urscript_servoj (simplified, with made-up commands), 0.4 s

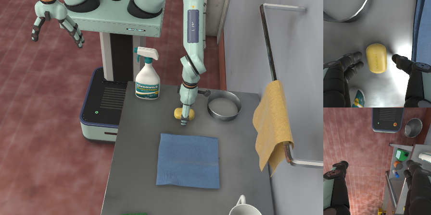R joints -21 20 -1 104 -42 75 -80, 520 -133 1148, 0 0 -100, 0 100 0, 152, tips 0 -92 177, 15 90 178, -15 90 178. L joints 7 45 -15 87 -26 52 156, 631 401 908, -1 -1 -100, 100 -4 -1, 80, tips 0 52 176, 15 -50 178, -15 -50 178. Torso joints 582. Camera 1562 323 2033, -64 -2 -77, -8 100 5
right: servoj([-0.3607, 0.3577, -0.0145, 1.8230, -0.7288, 1.3104, -1.4043])
right: rq_move(0)
right: set_thumb([0.000, -0.092, 0.177])
right: set_index([0.015, 0.090, 0.178])
right: set_middle([-0.015, 0.090, 0.178])
left: servoj([0.1180, 0.7823, -0.2573, 1.5207, -0.4566, 0.9085, 2.7179])
left: rq_move(121)
left: set_thumb([0.000, 0.052, 0.176])
left: set_index([0.015, -0.050, 0.178])
left: set_middle([-0.015, -0.050, 0.178])
set_torso([0.582])

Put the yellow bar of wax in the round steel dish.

left: servoj([0.1224, 0.7965, -0.2579, 1.5201, -0.4503, 0.8910, 2.7225])
left: rq_move(120)
left: set_index([0.015, -0.051, 0.178])
left: set_middle([-0.015, -0.051, 0.178])
